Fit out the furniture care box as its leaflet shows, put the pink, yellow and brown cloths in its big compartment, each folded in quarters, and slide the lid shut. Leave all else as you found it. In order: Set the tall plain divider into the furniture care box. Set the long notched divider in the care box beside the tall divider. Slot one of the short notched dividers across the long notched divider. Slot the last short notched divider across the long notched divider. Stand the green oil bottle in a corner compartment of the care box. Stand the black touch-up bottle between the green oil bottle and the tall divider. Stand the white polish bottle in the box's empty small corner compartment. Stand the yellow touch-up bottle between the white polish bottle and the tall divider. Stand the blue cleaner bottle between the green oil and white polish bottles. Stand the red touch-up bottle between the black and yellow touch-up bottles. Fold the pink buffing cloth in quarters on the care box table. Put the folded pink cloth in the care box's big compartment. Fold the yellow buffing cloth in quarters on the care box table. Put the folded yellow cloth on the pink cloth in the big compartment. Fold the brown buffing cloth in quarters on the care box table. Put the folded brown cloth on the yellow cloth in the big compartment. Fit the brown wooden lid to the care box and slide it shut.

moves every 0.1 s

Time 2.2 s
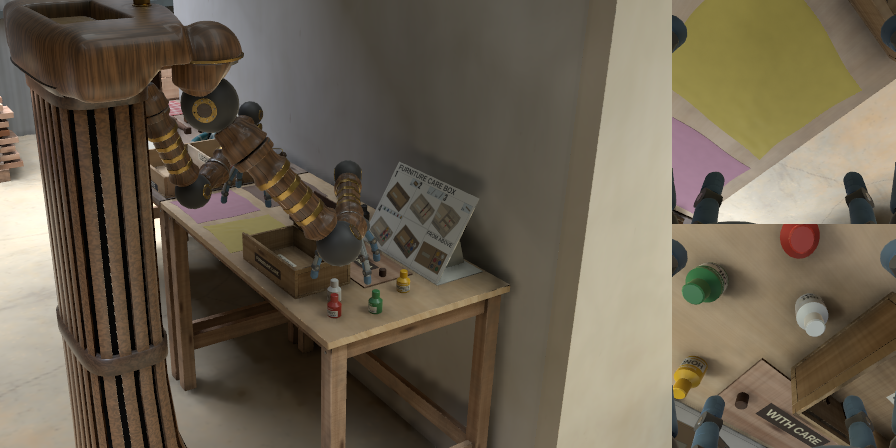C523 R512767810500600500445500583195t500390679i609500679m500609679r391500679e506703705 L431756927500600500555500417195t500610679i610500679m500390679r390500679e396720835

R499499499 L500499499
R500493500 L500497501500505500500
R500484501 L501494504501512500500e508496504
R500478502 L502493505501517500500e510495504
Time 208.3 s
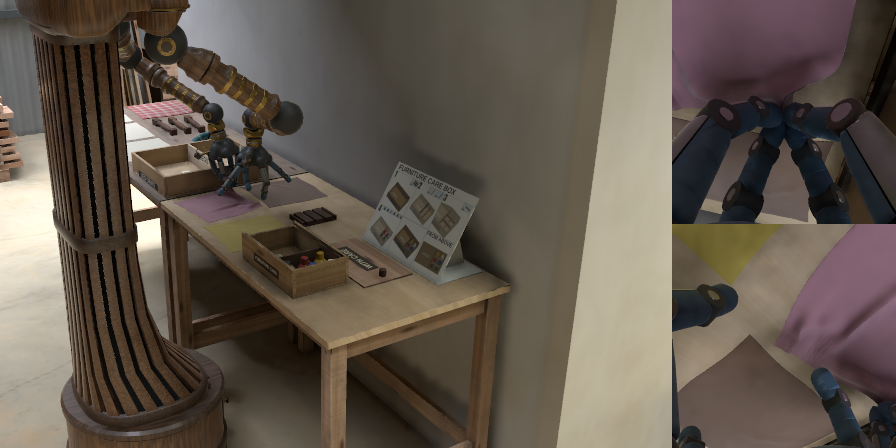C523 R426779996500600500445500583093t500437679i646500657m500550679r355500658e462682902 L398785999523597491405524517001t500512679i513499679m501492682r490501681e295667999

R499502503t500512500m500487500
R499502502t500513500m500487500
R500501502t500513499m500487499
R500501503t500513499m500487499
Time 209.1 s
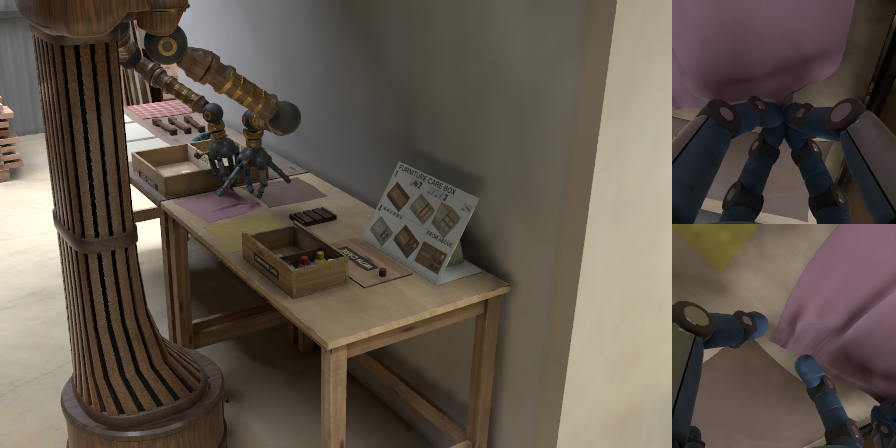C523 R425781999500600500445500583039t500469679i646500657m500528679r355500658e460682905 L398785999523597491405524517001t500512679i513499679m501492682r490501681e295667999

R500502502t500500501m500499500
R499502502t500501500 L500499498
R499502503t500505499i499500501m500496499r501500501
R499502503t500501500i499500500m500501500r499500499
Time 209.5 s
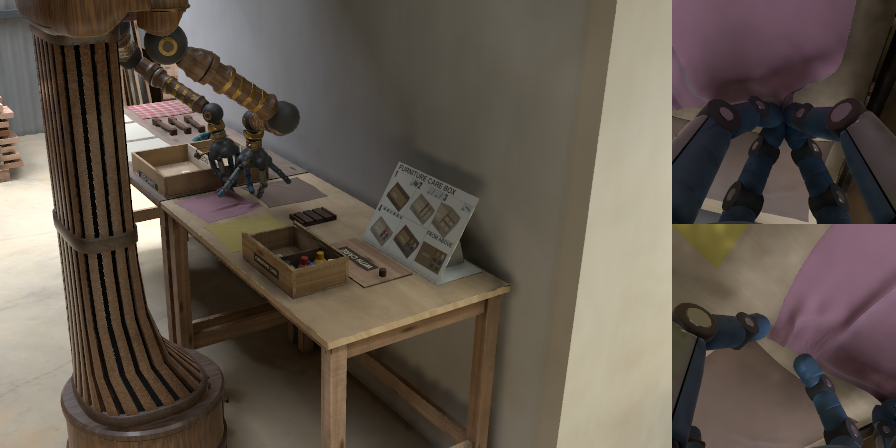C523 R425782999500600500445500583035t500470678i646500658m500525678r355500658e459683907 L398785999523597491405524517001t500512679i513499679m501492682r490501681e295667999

R499502503t500501500m500500499
R499502503t500503499i499500500m500496498r502500501
R500502502t500502500i504500497m500501501r499500500
R500502502t500502499i505500496m500498499r500500501
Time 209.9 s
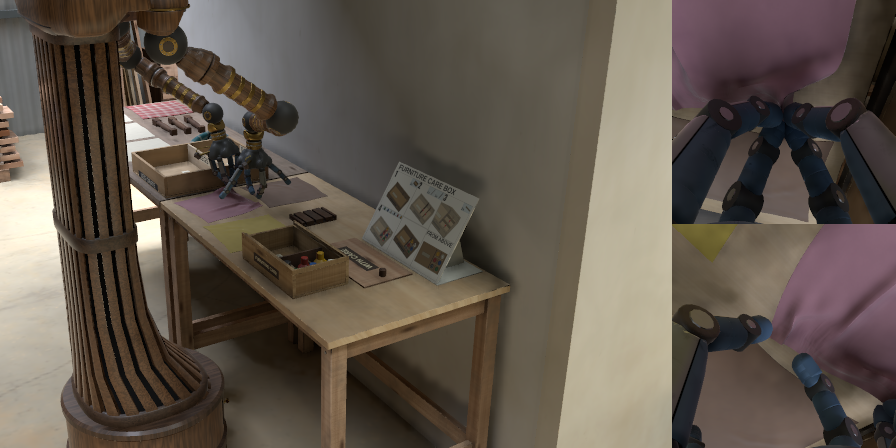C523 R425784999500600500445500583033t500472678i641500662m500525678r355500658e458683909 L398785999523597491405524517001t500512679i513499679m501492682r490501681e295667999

R499501503t500500501i507500493m500504502r498500499
R499501503i504500497m500503501
R500502503
R500502503
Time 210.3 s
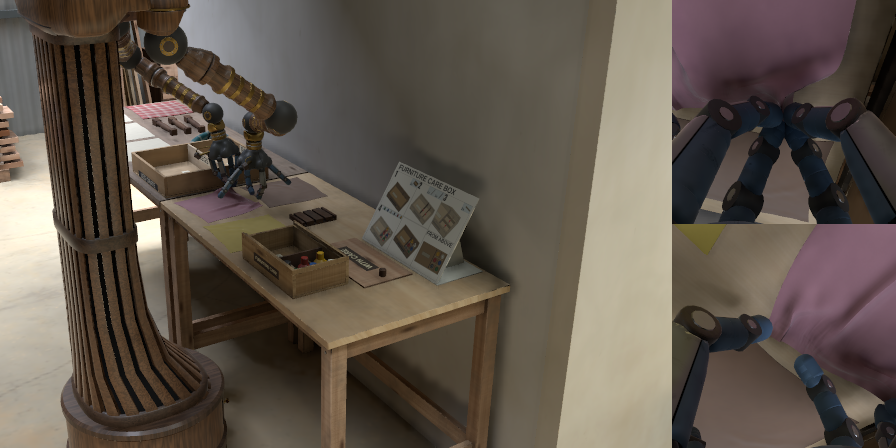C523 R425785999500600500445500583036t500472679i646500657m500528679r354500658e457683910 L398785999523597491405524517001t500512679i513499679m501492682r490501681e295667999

R499502503
R499502502
R499502502
R499501503
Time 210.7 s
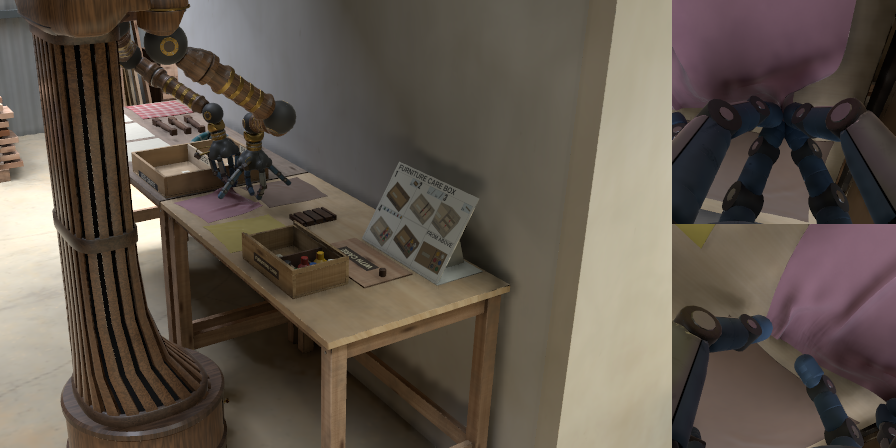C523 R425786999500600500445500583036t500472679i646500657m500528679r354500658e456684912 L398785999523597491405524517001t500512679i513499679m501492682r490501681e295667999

R499502503
R499503502
R499505502
R498507502
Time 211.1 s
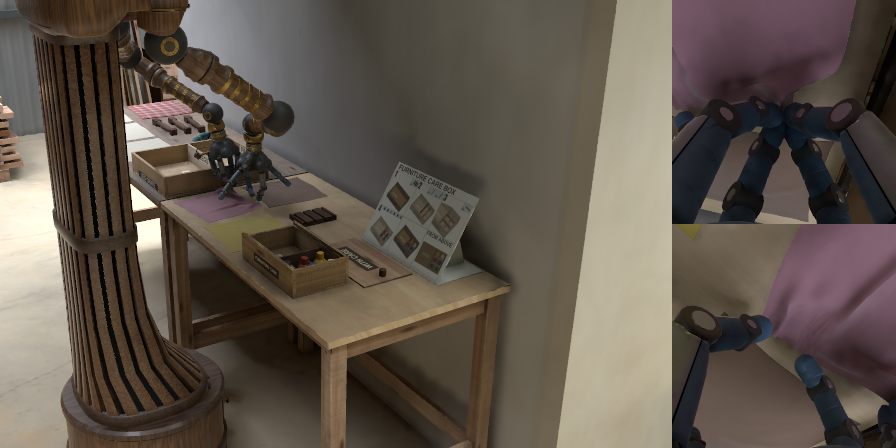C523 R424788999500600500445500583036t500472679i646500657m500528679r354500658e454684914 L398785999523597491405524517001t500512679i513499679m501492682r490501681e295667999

R497507501e497500506
R497507501
R499506501
R499504500
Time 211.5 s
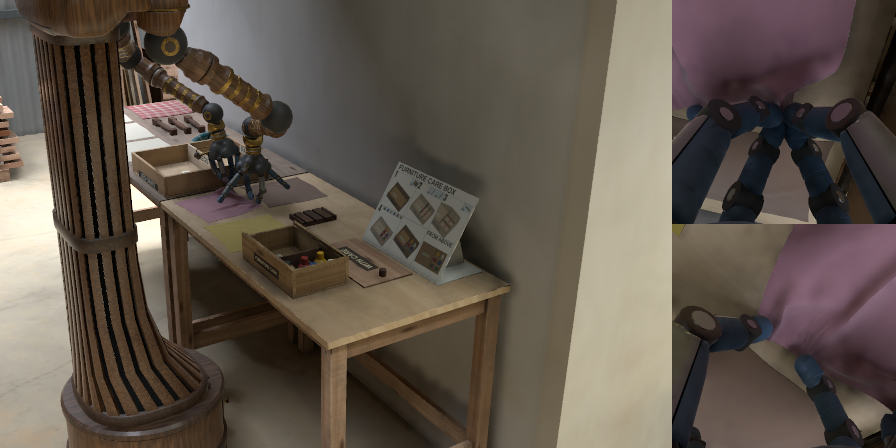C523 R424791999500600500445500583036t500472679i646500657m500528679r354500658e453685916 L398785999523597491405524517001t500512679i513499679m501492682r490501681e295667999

hold
R499500499
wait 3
R498501498
R497502497
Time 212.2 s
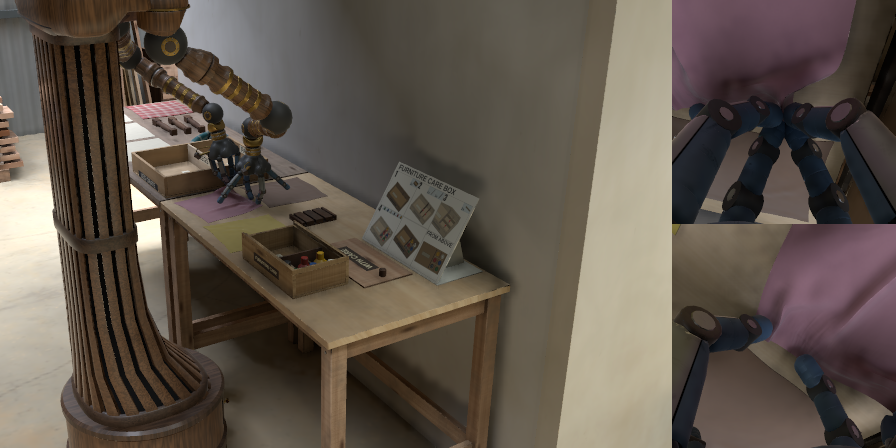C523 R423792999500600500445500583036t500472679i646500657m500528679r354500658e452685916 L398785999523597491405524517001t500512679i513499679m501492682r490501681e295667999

R497503496
R498503497
hold
hold
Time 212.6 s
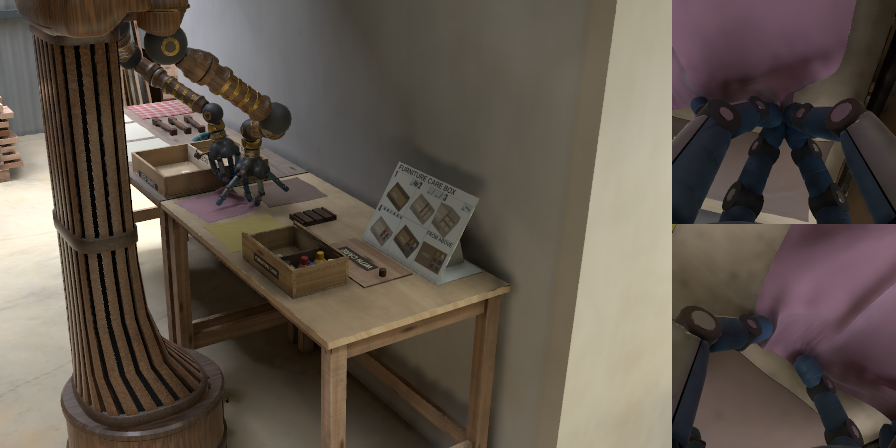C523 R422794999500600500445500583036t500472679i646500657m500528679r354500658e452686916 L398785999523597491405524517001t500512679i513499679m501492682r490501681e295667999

hold
hold
R500500498
hold
hold
hold
R499500499
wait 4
R500500499t500502499m500498499
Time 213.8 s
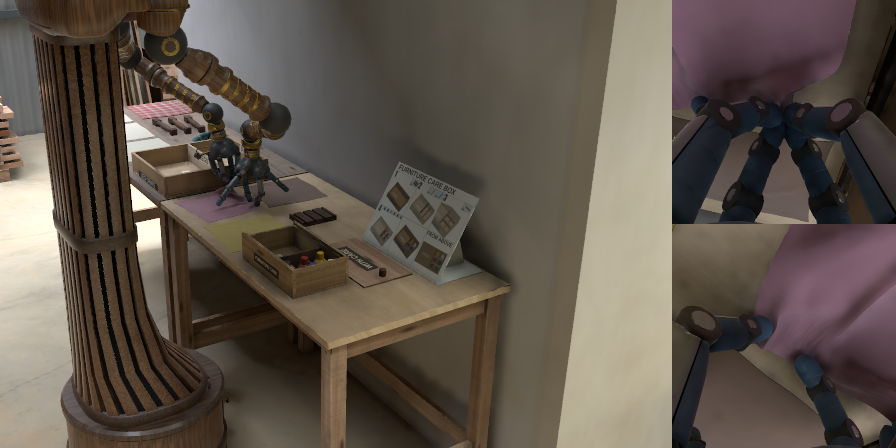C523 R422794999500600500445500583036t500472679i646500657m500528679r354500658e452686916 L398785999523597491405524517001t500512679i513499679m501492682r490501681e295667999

R500501499t500505498i496500504m500494497r502500502
Rt500506497i493500506m500491496r507500506
Ri492500506r509500507
Ri492500506r508500507
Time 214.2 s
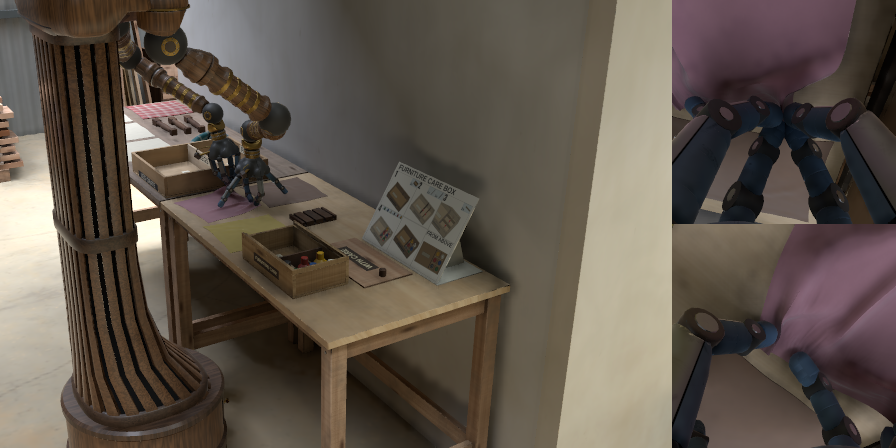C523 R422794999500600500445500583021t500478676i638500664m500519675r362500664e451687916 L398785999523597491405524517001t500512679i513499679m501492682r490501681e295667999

Ri492500506r508500506
R500500498t500501500i492500505r508500506
R500499499t500496503i511500491m500507504r490500491
Rt500497502i512500491m500504503r488500491
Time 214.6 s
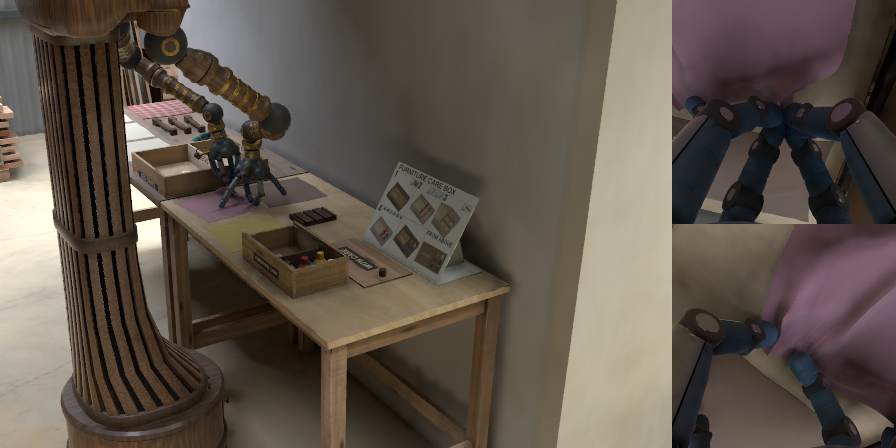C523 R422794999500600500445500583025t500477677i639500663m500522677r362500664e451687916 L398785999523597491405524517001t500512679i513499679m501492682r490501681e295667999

Rt500501500i504500497m500497500r496500497
Rt500503498i492500506m500494497r508500506
Rt500503499i492500506m500494498r508500506
Rt500496502i501500500m500507503r501500501
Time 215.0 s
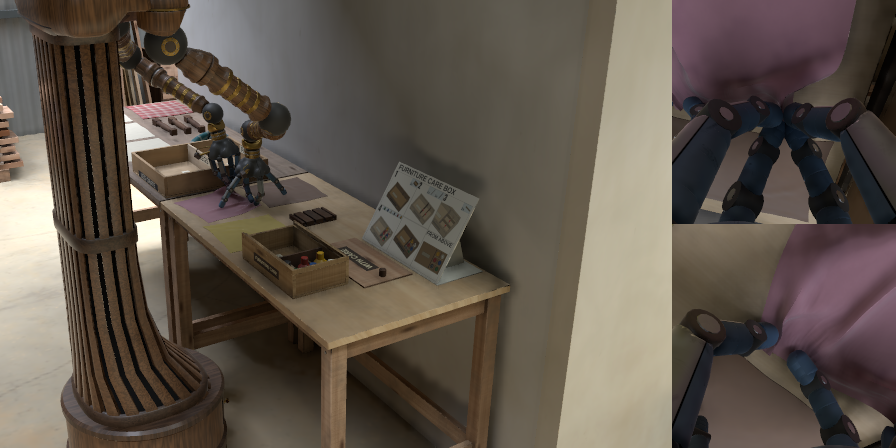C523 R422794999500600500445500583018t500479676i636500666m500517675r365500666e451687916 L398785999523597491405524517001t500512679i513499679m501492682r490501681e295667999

R499499498i510500492r489500491
R499500498
Rt500497502
Rt500497502i504500496m500504502
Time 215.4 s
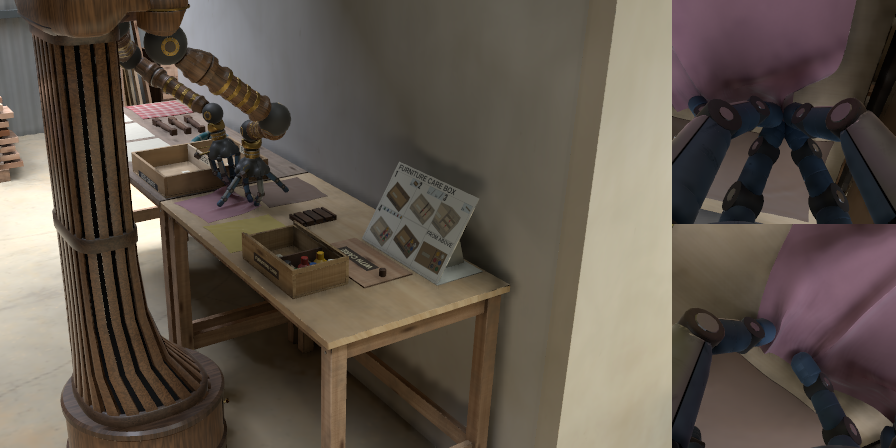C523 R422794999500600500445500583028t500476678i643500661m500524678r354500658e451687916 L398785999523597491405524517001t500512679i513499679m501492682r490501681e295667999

Rt500496502m500504502
Ri505500496m500504502
Ri503500497m500505502
Rt500496502i503500497
R500501498i501500499
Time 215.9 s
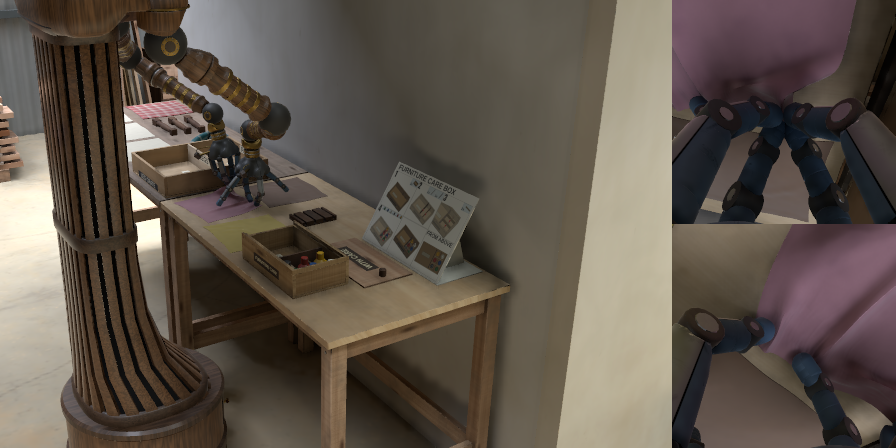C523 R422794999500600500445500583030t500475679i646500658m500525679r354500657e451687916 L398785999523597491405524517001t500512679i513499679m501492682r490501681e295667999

Rm499505502
Rt500496501
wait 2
Rt500498501m500503501
R500501499t500504500m500496500
R500500499t500505500
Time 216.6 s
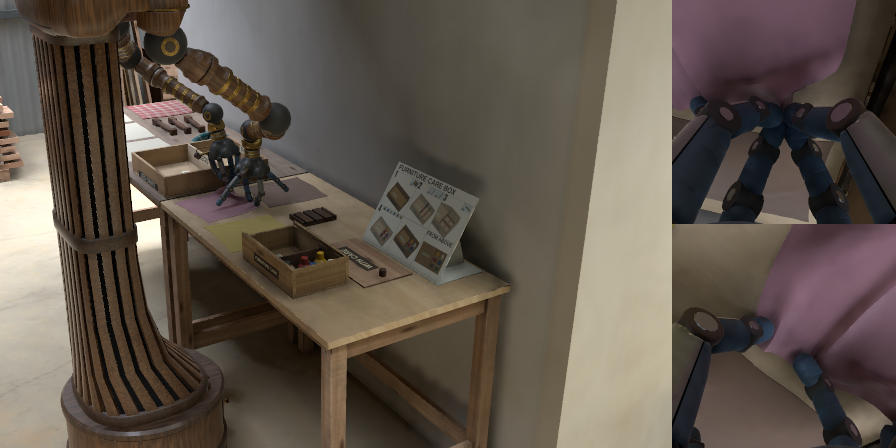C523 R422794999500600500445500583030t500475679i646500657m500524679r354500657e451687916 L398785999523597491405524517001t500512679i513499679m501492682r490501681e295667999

Rt500505500m500495500
Rt500505500m500495500
Rt500505500m500495500
R499501498t500505500m500495500
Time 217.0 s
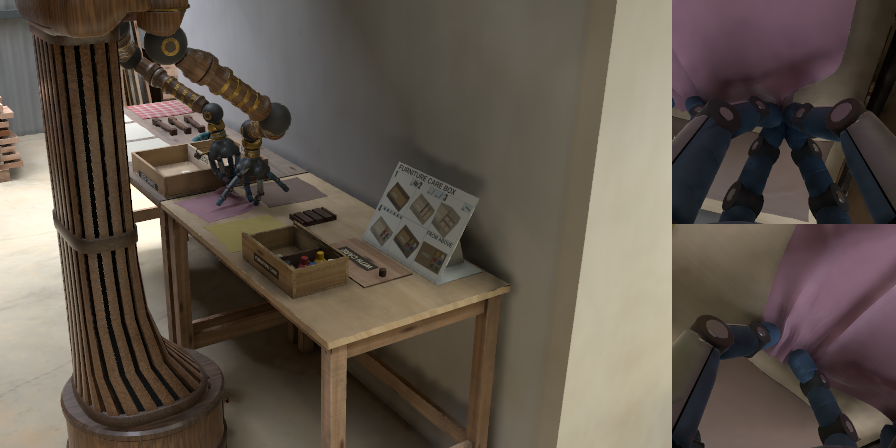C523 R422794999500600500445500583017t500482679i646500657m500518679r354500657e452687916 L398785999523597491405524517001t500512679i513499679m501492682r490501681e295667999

Rt500505500m500495500
R499500498t500505500m500495500
Rt500505500m500495500
Rt500505500m500495500
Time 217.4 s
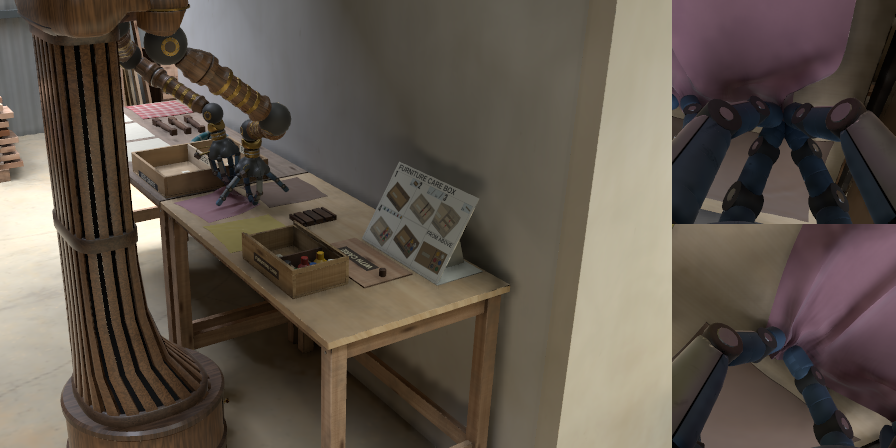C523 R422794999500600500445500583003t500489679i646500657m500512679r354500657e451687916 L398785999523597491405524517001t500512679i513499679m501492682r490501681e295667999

Rt500505500m500495500
R500501498t500505500m500495500
Rt500506499m500497500
R500501498t500505498i499500501m500494497r501500501
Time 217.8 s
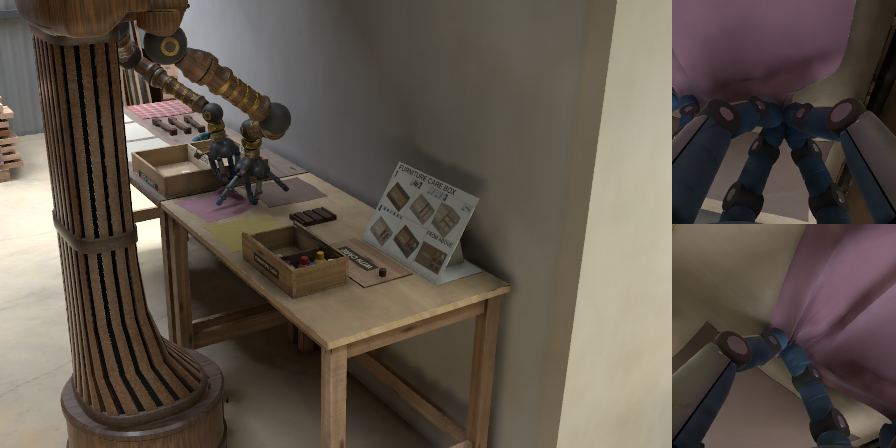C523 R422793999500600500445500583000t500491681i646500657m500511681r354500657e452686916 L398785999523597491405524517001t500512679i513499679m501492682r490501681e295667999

Rt500509495i494500506m500488493r507500506
R500501499t500509495i493500506m500486493
Ri492500507r508500506
Ri491500507r508500506
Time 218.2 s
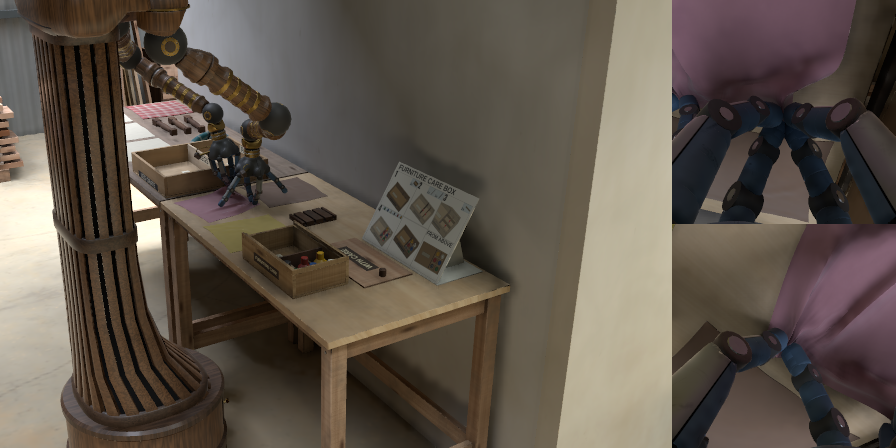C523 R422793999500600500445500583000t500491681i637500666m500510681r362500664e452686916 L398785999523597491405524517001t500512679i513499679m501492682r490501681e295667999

Ri493500505r508500506
Ri494500504r508500505
Rr508500505
Ri496500502r508500505
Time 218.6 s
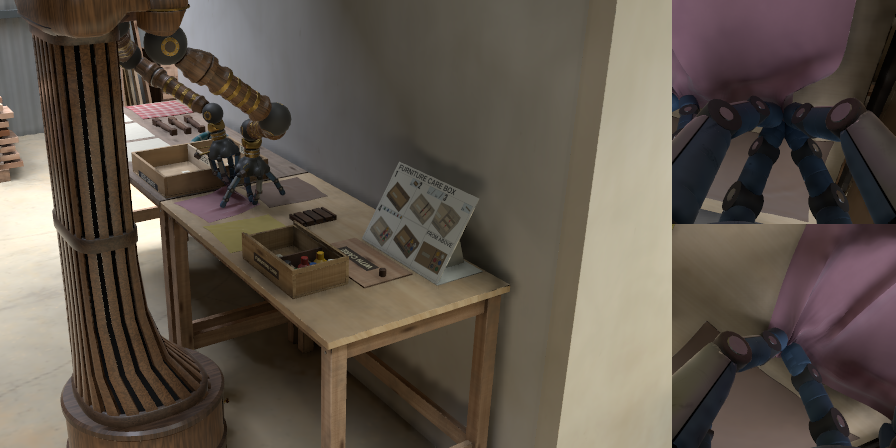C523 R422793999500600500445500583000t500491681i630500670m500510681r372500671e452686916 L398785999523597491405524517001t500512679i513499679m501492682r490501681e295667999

Ri495500503r508500505
Ri494500503r509500505
Ri494500503r506500503
hold
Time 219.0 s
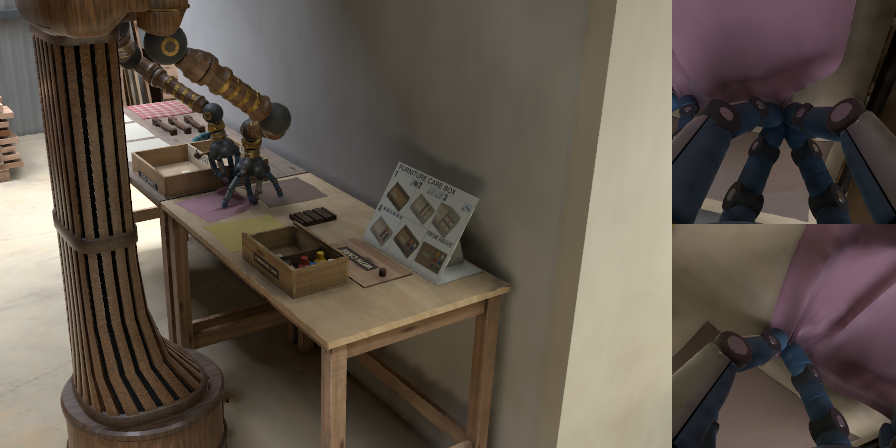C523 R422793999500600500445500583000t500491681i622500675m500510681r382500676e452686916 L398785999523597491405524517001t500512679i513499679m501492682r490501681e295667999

Ri495500502r503500501
Ri495500502
Ri495500502r502500501
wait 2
R500494498
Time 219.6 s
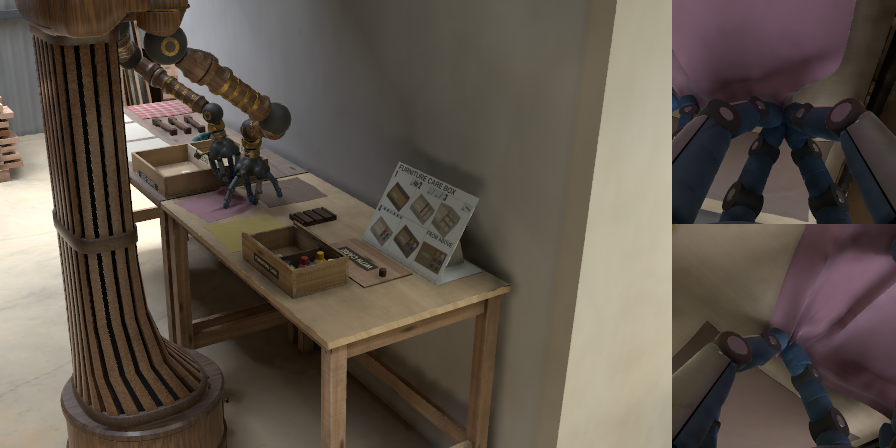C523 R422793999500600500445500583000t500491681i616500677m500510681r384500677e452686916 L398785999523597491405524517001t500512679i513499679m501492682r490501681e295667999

R500489498
R499487497t500510495
R497487495
R496487494
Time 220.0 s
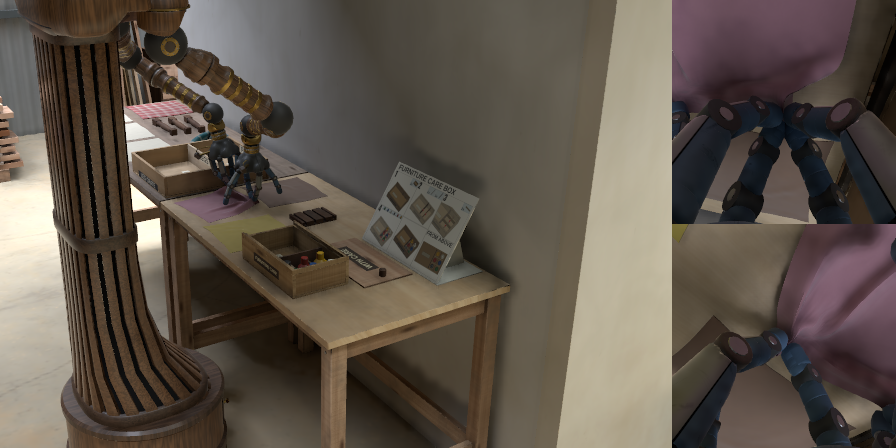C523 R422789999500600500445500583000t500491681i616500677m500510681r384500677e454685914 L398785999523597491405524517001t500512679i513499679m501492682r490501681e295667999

R496488494
R497492496
hold
hold
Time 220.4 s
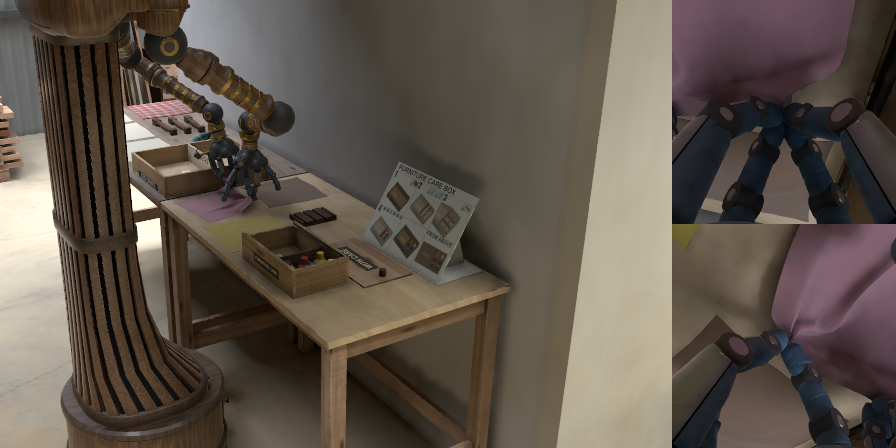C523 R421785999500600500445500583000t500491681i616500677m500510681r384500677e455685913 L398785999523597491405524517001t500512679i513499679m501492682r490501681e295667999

hold
hold
R494492492 L493492495501500499500
R489484486 L487484492502499497500
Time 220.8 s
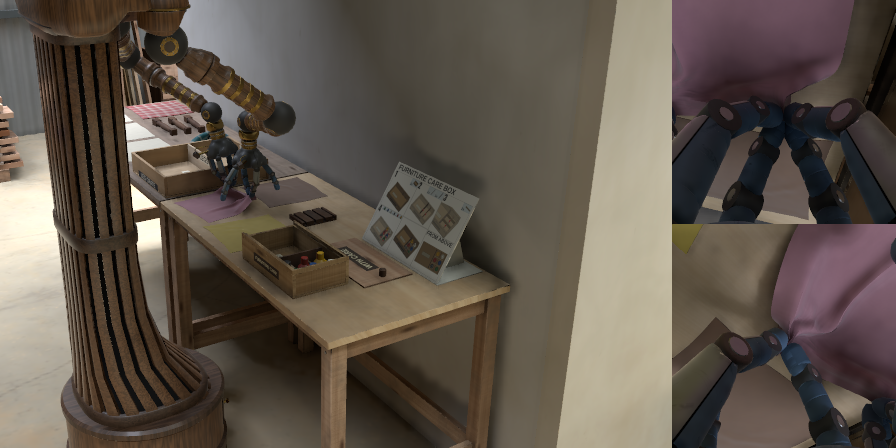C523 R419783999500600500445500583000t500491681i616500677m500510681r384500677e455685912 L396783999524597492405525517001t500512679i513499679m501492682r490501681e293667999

R488481484e508495492 L484481492502499496500
R488481484 L485481492502499497500
R489481485 L485482492502499497500
R488482485 L485483492502499497500
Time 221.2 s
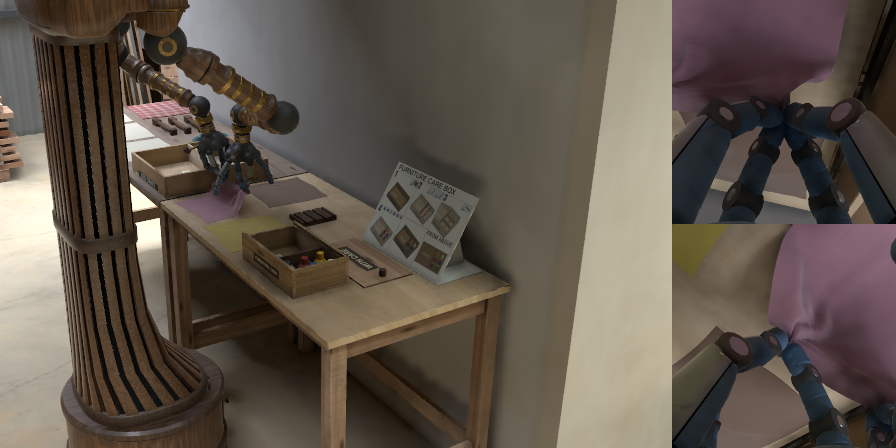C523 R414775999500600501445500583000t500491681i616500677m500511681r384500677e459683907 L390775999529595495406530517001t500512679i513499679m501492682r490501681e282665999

R487484485m500486492 L484485490502499497500
R485487485 L483487488503499496500
R483487486 L482487486503499496500
R483487486e502498499 L482487486503499496500
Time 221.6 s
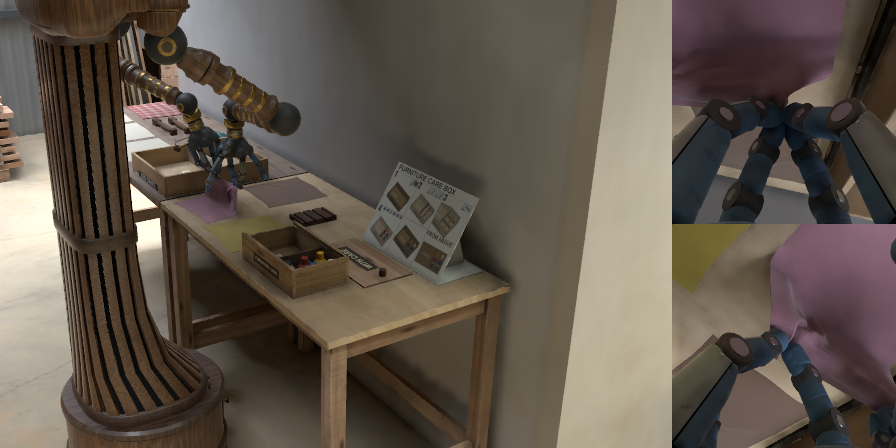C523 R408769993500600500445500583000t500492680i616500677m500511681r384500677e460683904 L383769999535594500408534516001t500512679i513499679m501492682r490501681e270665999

R483487486 L482487486503499496500
R485488487 L484488487502499496500
R491493491 L490493491
R497498496 L497498496501500499500
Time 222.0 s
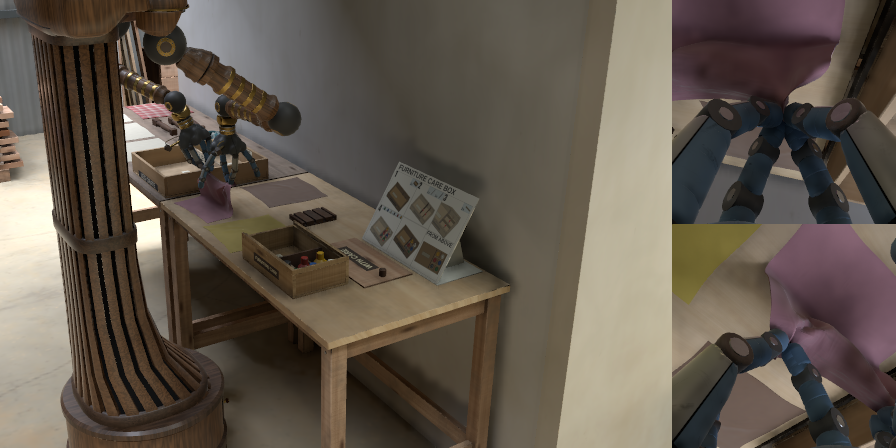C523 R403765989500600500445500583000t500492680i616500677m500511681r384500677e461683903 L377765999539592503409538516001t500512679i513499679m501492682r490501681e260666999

hold
hold
hold
hold
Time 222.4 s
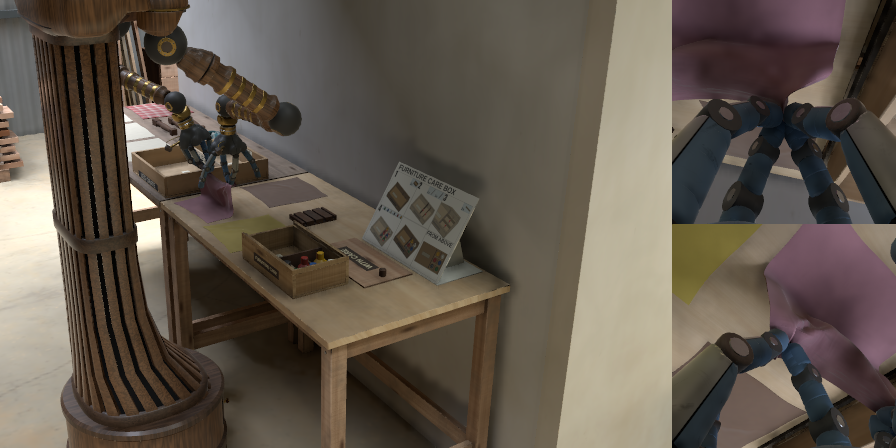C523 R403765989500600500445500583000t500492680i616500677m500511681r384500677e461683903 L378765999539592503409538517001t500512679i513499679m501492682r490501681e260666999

hold
hold
hold
R494504495 L494504495498501503500
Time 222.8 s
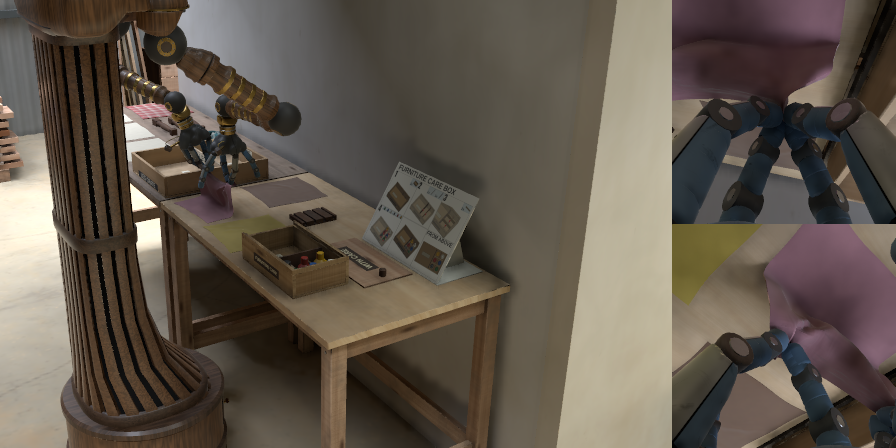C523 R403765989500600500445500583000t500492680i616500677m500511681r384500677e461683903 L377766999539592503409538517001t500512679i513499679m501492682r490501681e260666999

R488509490 L488508491496502506500
R486511488 L486510489495502508500
R486510489 L486510489495502508500
R486511488 L486510489495502508500
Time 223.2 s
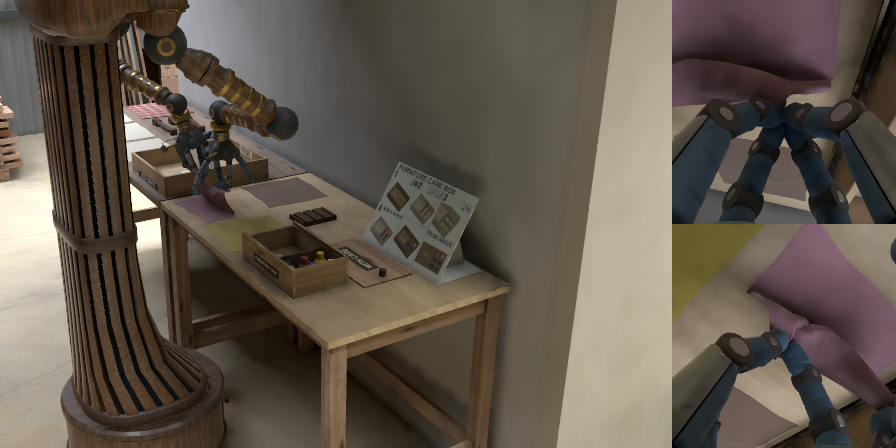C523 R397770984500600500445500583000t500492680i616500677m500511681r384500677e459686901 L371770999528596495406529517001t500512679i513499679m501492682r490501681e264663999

R486511489 L486511489495502508500
R487513489 L486513489495501507500
R487514489e495506499 L486515489496501506500
R486516489e494506499 L486515489497502505500
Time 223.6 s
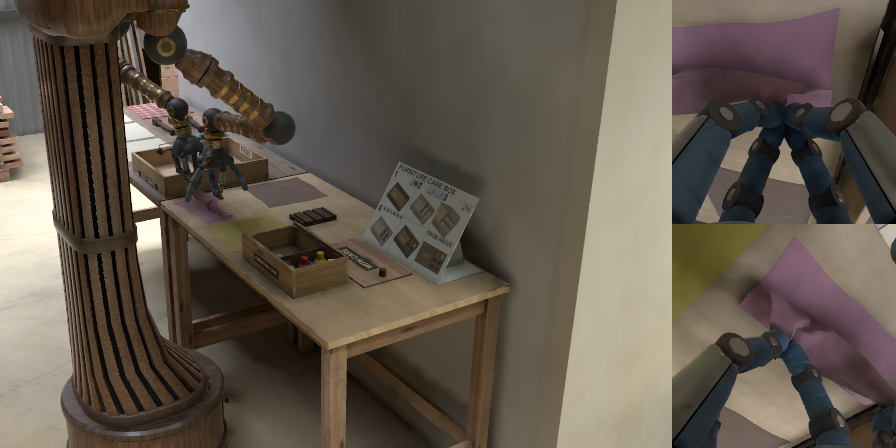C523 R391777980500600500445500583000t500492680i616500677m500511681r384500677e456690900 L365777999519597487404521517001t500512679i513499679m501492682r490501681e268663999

R486516489e493508499 L486515489497502505500
R486516489 L486515489497501505500
R487514490 L487514490497501505500
R492508493 L492509494
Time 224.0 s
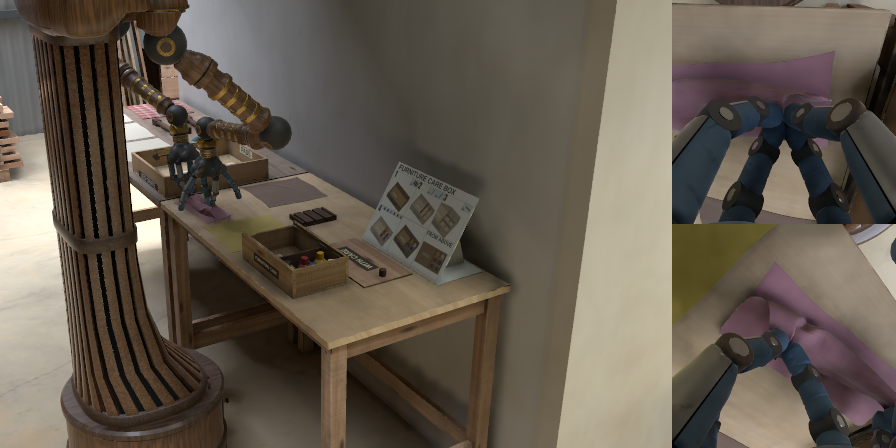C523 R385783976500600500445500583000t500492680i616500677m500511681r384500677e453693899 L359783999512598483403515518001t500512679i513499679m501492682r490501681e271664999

hold
L499499499500500501500
hold
L500499499
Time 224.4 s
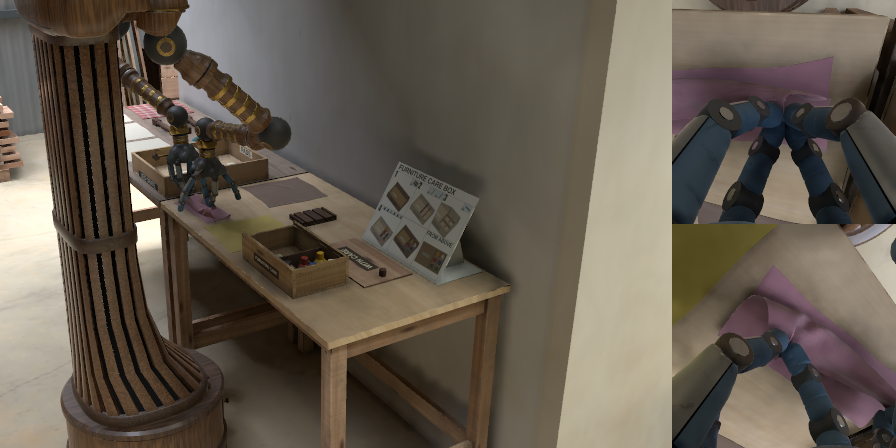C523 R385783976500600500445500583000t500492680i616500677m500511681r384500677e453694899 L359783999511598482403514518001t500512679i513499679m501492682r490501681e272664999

hold
R500500499
R503499501503500496500 L501499500502499497500
R507498504505500492500 L503499501504499494500
R508498505506500490500 L504499501505499493500
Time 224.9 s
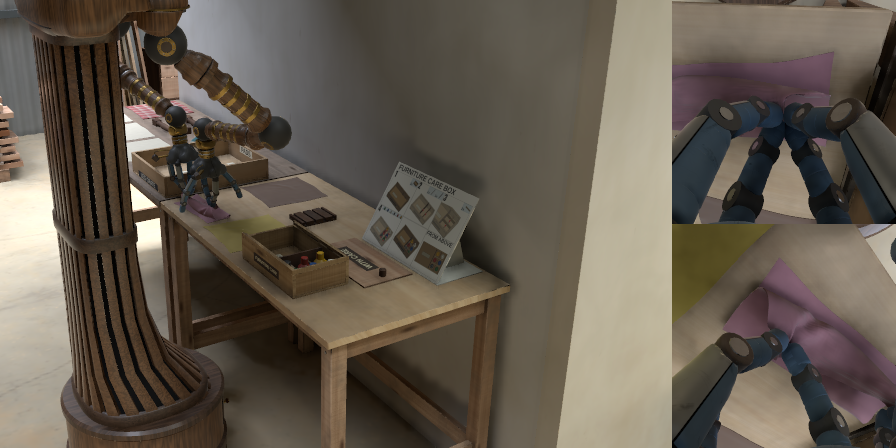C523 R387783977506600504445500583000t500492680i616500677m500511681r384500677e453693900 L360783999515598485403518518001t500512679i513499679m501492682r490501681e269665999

R508499505507500490500 L504499502505498492500
R508499505507500490500 L504499502504498492500e471516476
R508499505506500490500 L504499501504498493500e462525464
R507498504506500491500 L503499501504498494500e459532452
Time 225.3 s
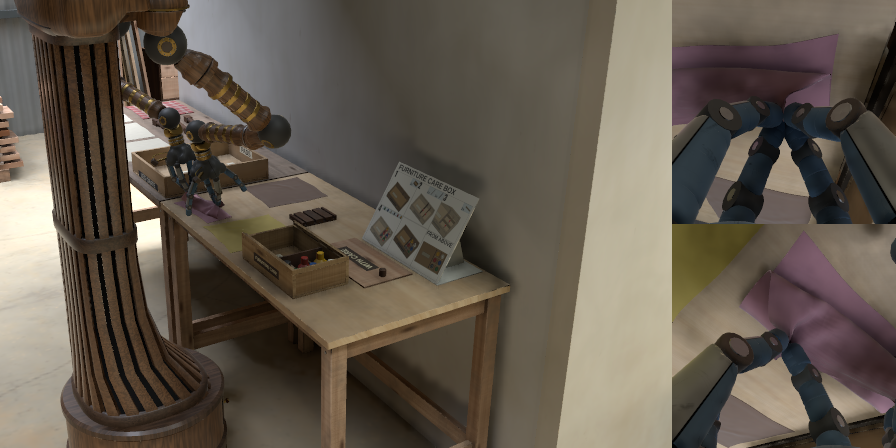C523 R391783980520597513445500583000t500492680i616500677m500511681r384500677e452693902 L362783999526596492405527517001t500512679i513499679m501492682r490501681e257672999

R507498503505500492500 L503499501504499494500e459535442
R505499502504500494500 L504498502504499495500e469531447
R503500501 L503498502e486518470
R501500500501500499500 L502499500
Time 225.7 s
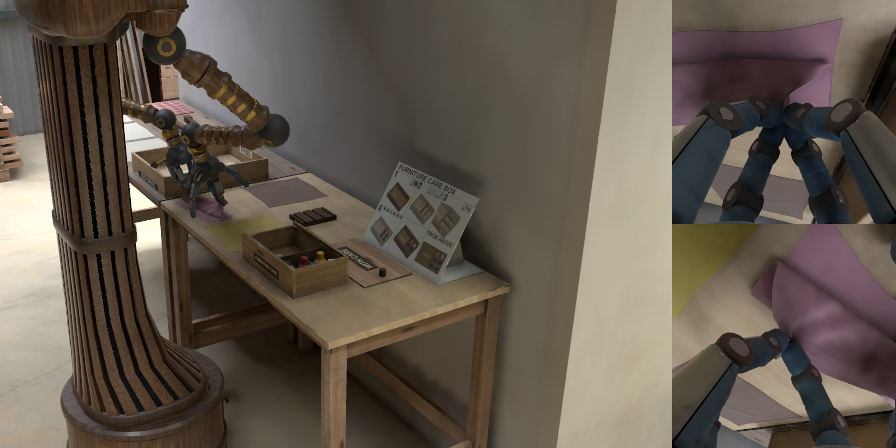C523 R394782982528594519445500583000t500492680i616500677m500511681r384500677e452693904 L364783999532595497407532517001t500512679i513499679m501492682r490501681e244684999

hold
hold
hold
hold
